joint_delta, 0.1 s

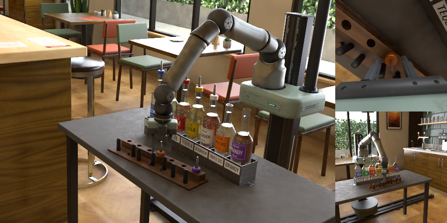R joints -1 63 0 78 0 39 -51, 650 11 58, 0 0 -100, -79 61 0, 47. Torso joints 588. Base. Camera 1641 1233 749, -60 -73 -32, -78 62 6

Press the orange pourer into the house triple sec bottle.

R500510500496499492501500 B500500500
